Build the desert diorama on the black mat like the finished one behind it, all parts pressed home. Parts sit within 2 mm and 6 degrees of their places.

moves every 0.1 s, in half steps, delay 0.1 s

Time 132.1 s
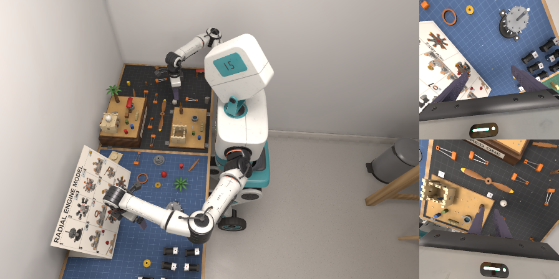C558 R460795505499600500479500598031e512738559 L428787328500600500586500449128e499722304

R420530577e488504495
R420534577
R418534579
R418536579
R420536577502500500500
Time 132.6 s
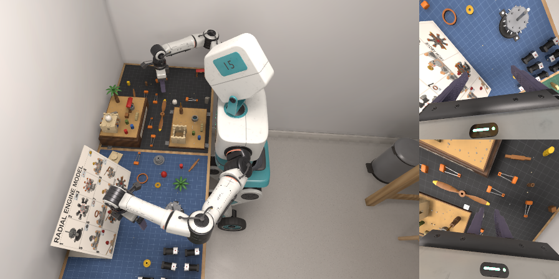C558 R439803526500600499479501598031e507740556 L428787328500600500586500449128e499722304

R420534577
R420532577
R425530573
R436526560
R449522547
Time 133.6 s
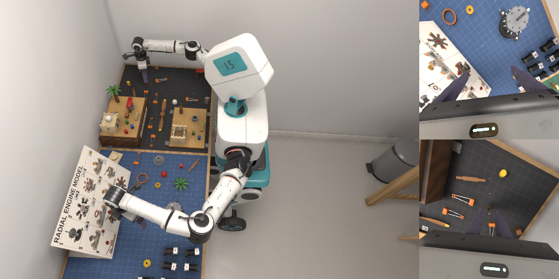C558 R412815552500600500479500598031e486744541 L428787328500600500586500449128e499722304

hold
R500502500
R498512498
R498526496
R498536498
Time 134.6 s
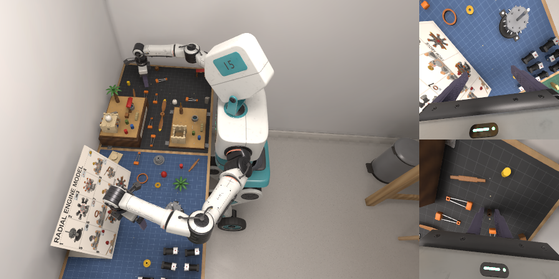C558 R412824552500600500479500598031e486749540 L428787328500600500586500449128e499722304

hold
hold
hold
R500496500
R500478500
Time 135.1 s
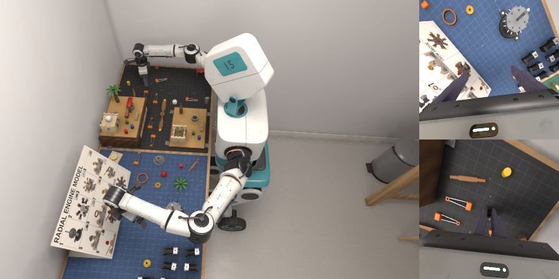C558 R412824552500600500479500598013e486749540 L428787328500600500586500449128e499722304

R502458498
R511444489
R524440478
R541444463
R556450446
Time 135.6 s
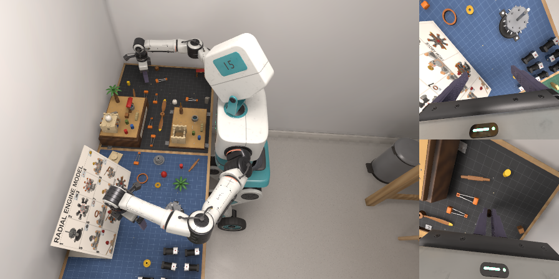C558 R415811548499600501479499598013e489744544 L428787328500600500586500449128e499722304

R569458433e557474542
R577462425e552480536
R582468423
R582472423
R582474421
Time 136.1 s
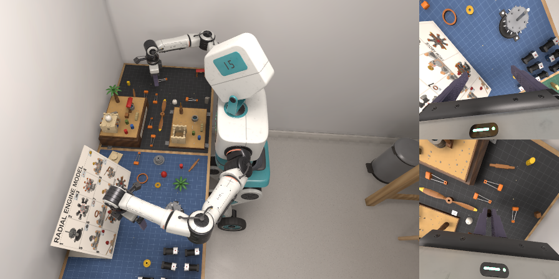C558 R434801530499600501479499598013e504739555 L428787328500600500586500449128e499722304

R580476421
R580480421
R580480421
R578482423
R575488427e504484500
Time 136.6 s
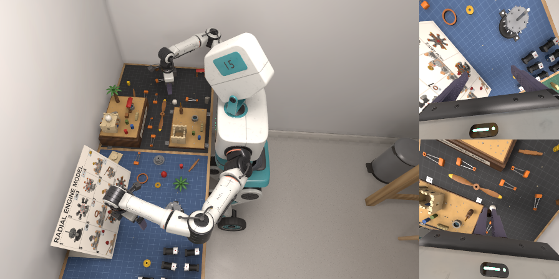C558 R458794507499600501479499598013e512737559 L428787328500600500586500449128e499722304

R562494438e498486498
R550498451
R532502468
R519504481498500498500
R509508491
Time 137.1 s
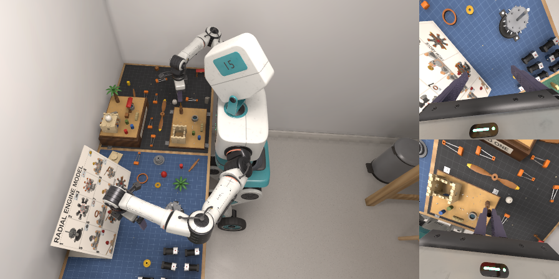C558 R470793496500600500479500598013e511735558 L428787328500600500586500449128e499722304

R502510496
hold
hold
hold
R498504500
R498510502500500502500
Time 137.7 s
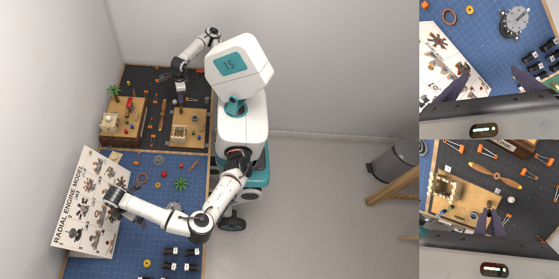C558 R470795495500600500479500598013e511736558 L428787328500600500586500449128e499722304

R498514502
R500514500
R500518500
R500526500
R502530500
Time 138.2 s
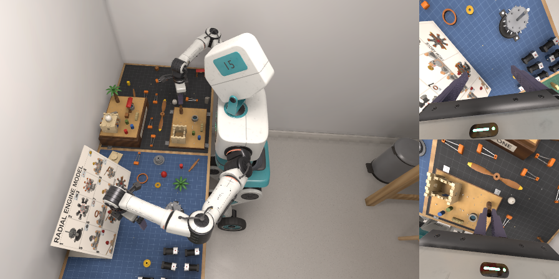C558 R470798495499600500479500598013e511737558 L428787328500600500586500449128e499722304

R502534500
R502538500
R502540500
R502540502
R502538502
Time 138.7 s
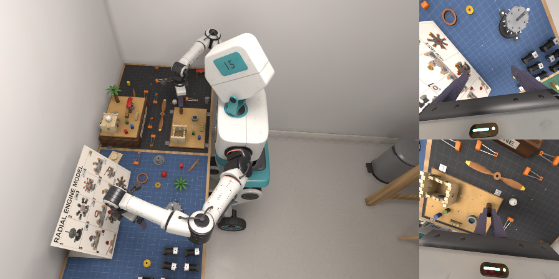C558 R470804495498600500479500598013e511739559 L428787328500600500586500449128e499722304

R502532500
R502532500
hold
R502526500
R502512500
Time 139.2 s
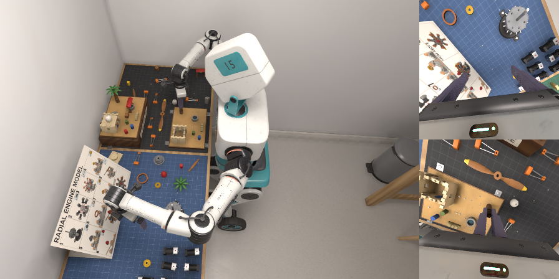C558 R470807495498600500479500598013e512740559 L428787328500600500586500449128e499722304

R502500500
R502498500
hold
hold
hold
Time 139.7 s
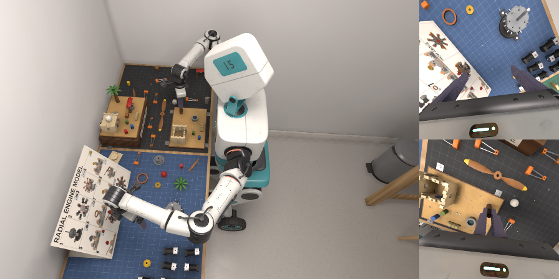C558 R470807495499600500479500598013e511740559 L428787328500600500586500449128e499722304

R502498500500500498511
hold
hold
hold
R500496500
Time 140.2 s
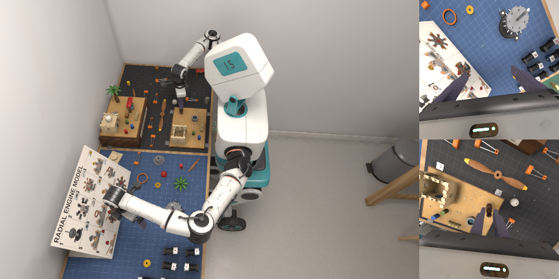C558 R470806496499600500479500598024e511740559 L428787328500600500586500449128e499722304

R500480500
R500464500
R500452500
R498448502e500478498
R489452513e504480500
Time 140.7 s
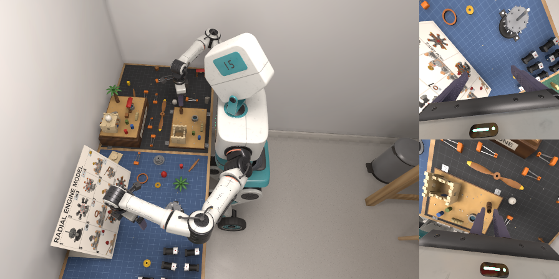C558 R470798496499600500479500598024e511738559 L428787328500600500586500449128e499722304

R478460529e508490503
R460470549e512496505
R447476566
R447482566
R456488557
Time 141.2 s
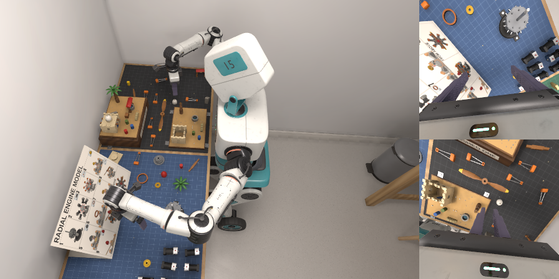C558 R460789507500600499479500598024e513735559 L428787328500600500586500449128e499722304

R469492538
R482496523502500500500
R491498511
hold
hold
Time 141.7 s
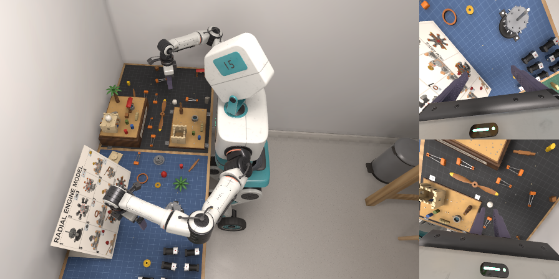C558 R454787515500600500479500598024e513735559 L428787328500600500586500449128e499722304

hold
B500500503
B499500510
B497500522
R500500498 L502500498 B495500534
B494500544
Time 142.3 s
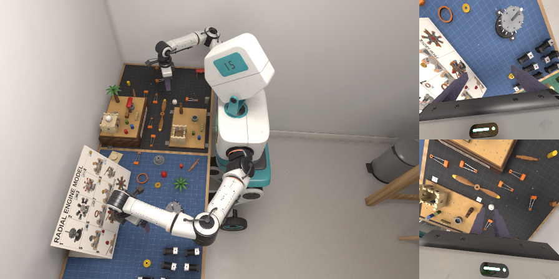C558 R451787510500600500474500597024e510735558 L433787323500600500588500453128e504722303

R500500498 L502500498 B493500553
B492499562
R500500498 L500500498 B490499569
B490499573
L502500498 B490499576
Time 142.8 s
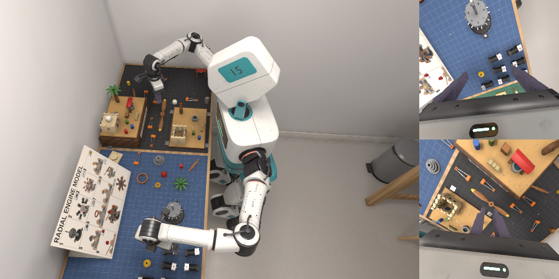C558 R440787486500600500453500589024e487735546 L464787299500600500596500474128e535722295

B490499578
B489500578
B490500576
B490499572
R498500500 L498500502 B491499566
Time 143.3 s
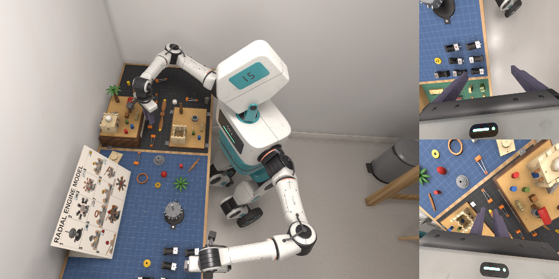C558 R433787451500600500430500571024e461735522 L511787279499600500600501503128e580722296

B492500559
R500500500 B494500550
B495500541
L498500500 B496500530
R500500502 B497500519
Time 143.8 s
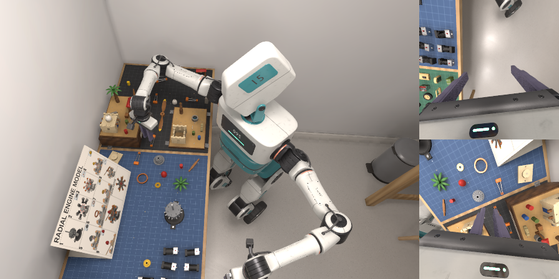C558 R435787426500600500417500556024e446735499 L546787274499600500597501523128e614722306

R500500502 L498500500 B498500507
L496500502 B492500495
R500500502 B479500482
R502498504 B464501471
R504498506 L502496504 B452501462
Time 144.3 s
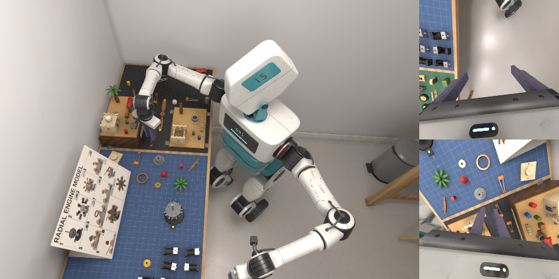C558 R439787433500600500418500557024e450735503 L546788278500600501598500521128e615722309

R502498504 B445502456
B442502453
B443503454
B449502459
B459502467
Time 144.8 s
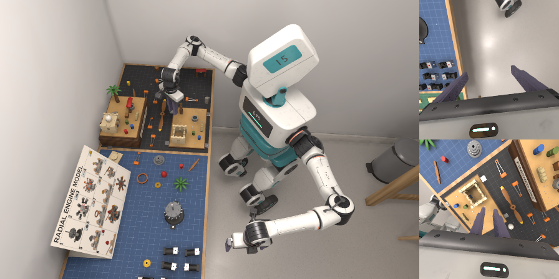C558 R465787473500600500429500570024e486735539 L545787302500600500600500504128e617722320

B472501477
L498502498 B486500488
R496502496 L500502496 B503500495
B519500495
B534500489
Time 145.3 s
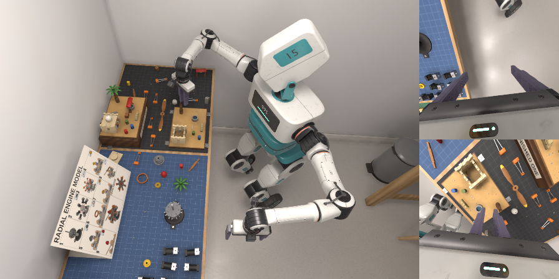C558 R475787485499600500433500574024e505735553 L544787310499600500600501498128e619722325

L496502500 B546499484
B553499481
B556499480
B554499480
B547499483
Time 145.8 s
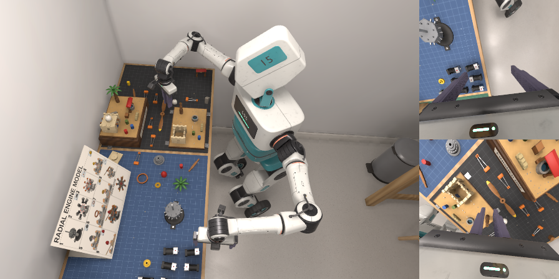C558 R450787482500600500439500579024e484735547 L506787302500600500600500491128e581722311

B535499487
B520500493
hold
hold
hold
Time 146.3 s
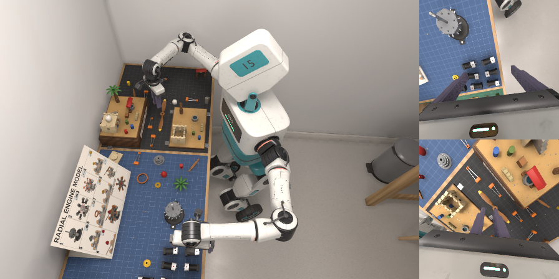C558 R441787481500600500441500581024e477735545 L493787300500600500599500488128e568722307

hold
hold
hold
R491504511500502500500
R478508525500506500540
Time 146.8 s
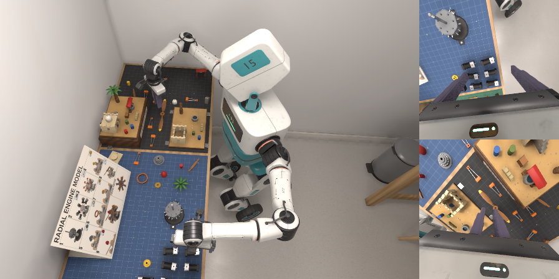C558 R441787482500600500441500581024e477736546 L494787300500600500599500488128e569722307

R461510541500510500540
R448510557500512500540
R437512568500514500540
R428514577500516500540
R426516579500518502540
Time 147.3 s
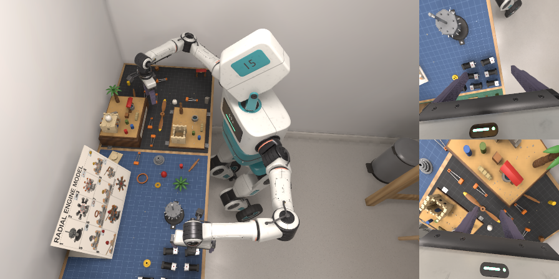C558 R428790495500600500450500587074e479738548 L494787300500600500599500488128e569722307

R426516579502518502525
R426516579502518502500
R424518579502516502500e483498483
R426522579502516502500e478494476
R431524573500516502500
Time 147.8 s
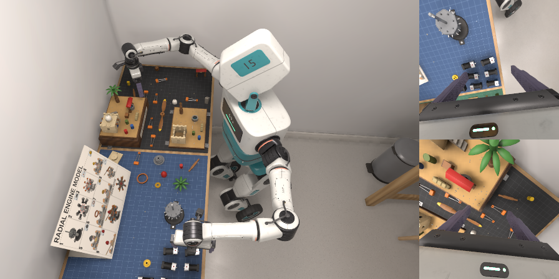C558 R408795517501600500465500594108e477739546 L494787300500600500599500488128e569722307

R442528562500514502500
R453534547502510502500
R468542530502508502500
R481550517
R489550507
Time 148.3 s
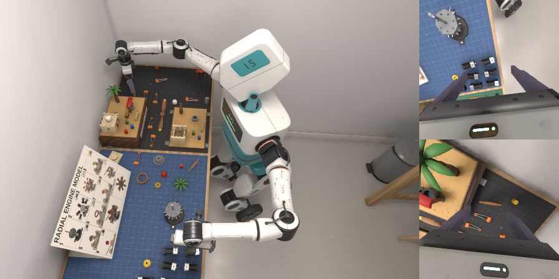C558 R396806531501600499475501597108e470741538 L494787300500600500599500488128e569722307

R496546502
R498536500
R500524500
hold
hold
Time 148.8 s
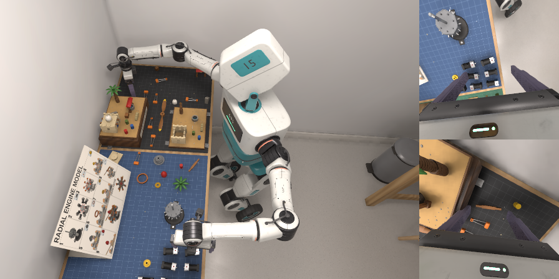C558 R395814531500600500475500597108e470744537 L494787300500600500599500488128e569722307

R500500500
hold
R500502500
R500508500
R500518498
R500532498
R500540498
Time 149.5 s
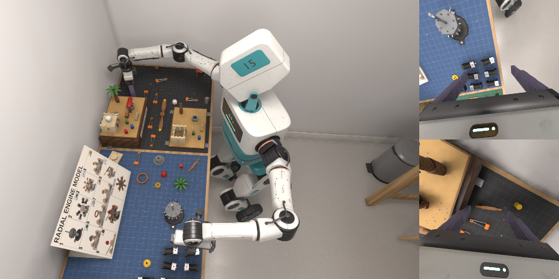C558 R395816531500600500475500597108e470745538 L494787300500600500599500488128e569722307

R500538498
R500528498
R500518500
R500512500500500500476
R500506500
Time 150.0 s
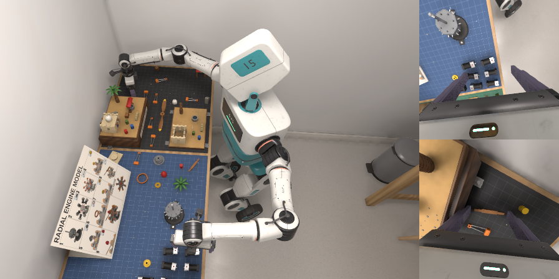C558 R395825531500600500475500597108e470748537 L494787300500600500599500488128e569722307

hold
hold
hold
hold
R500496500
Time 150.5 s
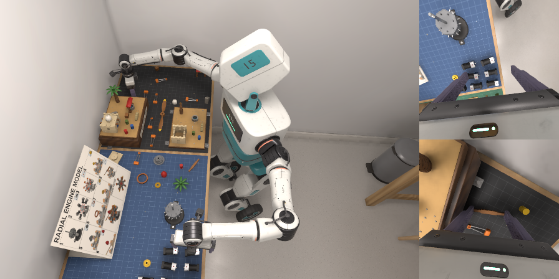C558 R395826531500600500475500597091e469749537 L494787300500600500599500488128e569722307

R500474500
R500450500500500500490
R500430500
R502418498
R511414489500496500500
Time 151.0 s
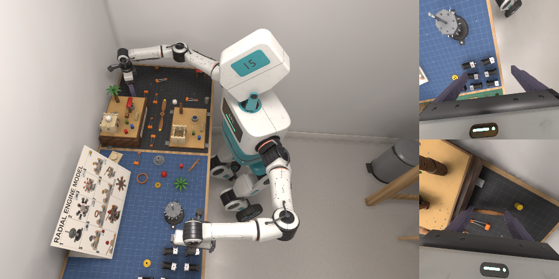C558 R395814531500600500475500597091e470745538 L494787300500600500599500488128e569722307

R524420476500490500500
R539434457498480500500
R554448440496474500500
R567462425496468500500e532490534
R574474417496464500500e530492530
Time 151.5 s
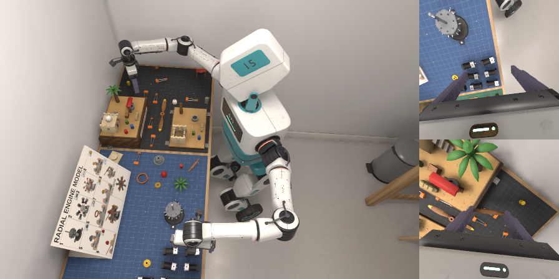C558 R405795520498600499460501591091e475739544 L494787300500600500599500488128e569722307

R578486413494462500500
R578494411494460500500
R579498409492460497500
R578502411492462497500
R578506411494462498500
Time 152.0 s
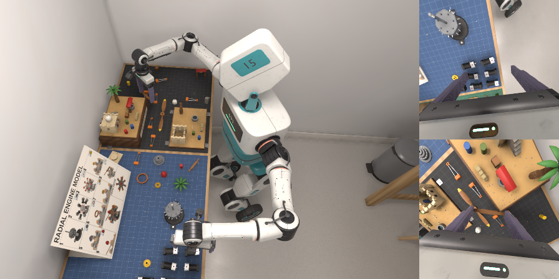C558 R426792497499600494430503571091e481739550 L494787300500600500599500488128e569722307

R579510409494462498500
R579510409494462498500e487494487
R580512411494462498500
R580512413494462496500
R580516413494462496500
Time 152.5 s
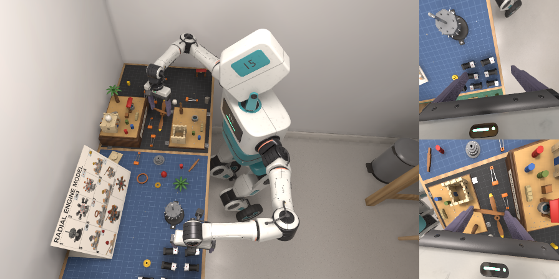C558 R447794473502599490409506542091e479738548 L494787300500600500599500488128e569722307

R578516413494462496500
R574516419494464496500
R561516432494470498500e469496456
R548520449496476498500e476494464
R532522466496484498500e484502473
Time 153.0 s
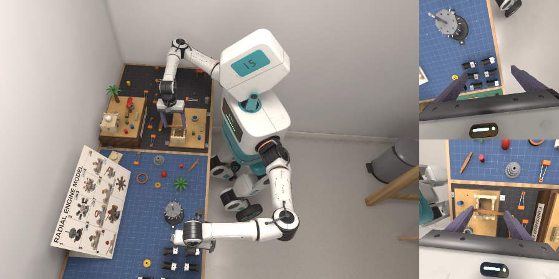C558 R466799452508599488401510511091e469738536 L494787300500600500599500488128e569722307

R517522479498492498500
R507526490
R502528498
R500524500
R500516500
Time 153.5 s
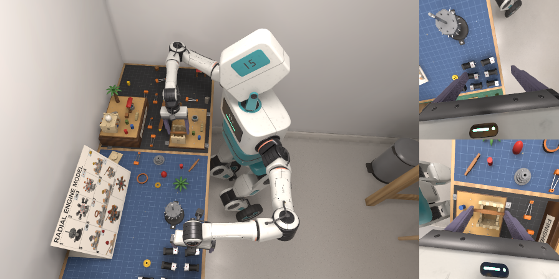C558 R470806449510599488401511505091e467740532 L494787300500600500599500488128e569722307

hold
hold
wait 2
R498506502500498500500
R498512502
R500512502500498500500
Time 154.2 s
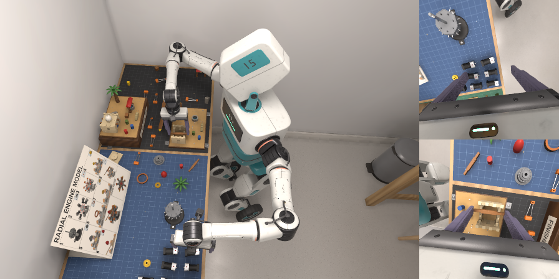C558 R470807449510599488401511505091e467741532 L494787300500600500599500488128e569722307

R500508502
R500504504
hold
R500506506
hold
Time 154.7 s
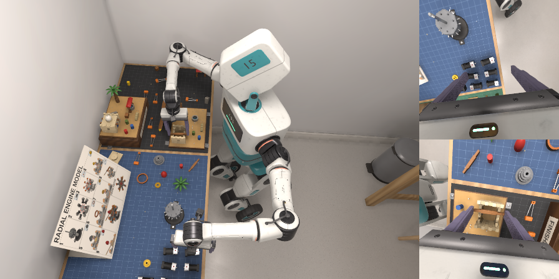C558 R470809449510599487401510504091e467742533 L494787300500600500599500488128e569722307

R498506504
R496504502502504500500
R492504499502506500500
R490504499502506502500
hold
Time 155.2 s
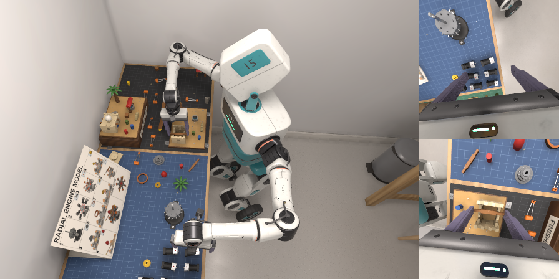C558 R469809449510599487401510505091e467742533 L494787300500600500599500488128e569722307

hold
R494504500500502506500
R496504500501502508500
R496504500501502510500
R496504500501500510500
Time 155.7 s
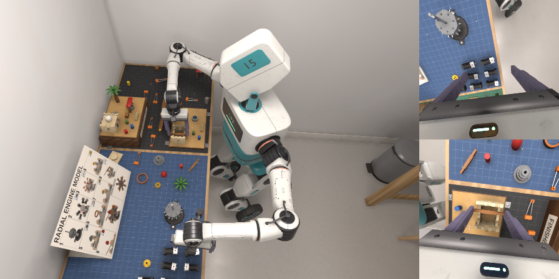C558 R469810449507599488401507507091e467742533 L494787300500600500599500488128e569722307

R496504502499494508500
R496506504502490506500
R498508504506492506500
R498510502512496507500
R500514502516500503500
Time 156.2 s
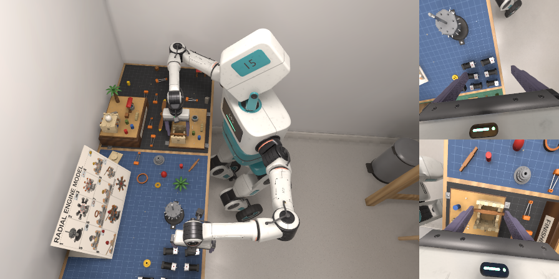C558 R469810449501599490400501503091e466741530 L494787300500600500599500488128e569722307

R500518502516502501500
R500520502512502501500
R500518500508500501500
R500518502504500500500
hold
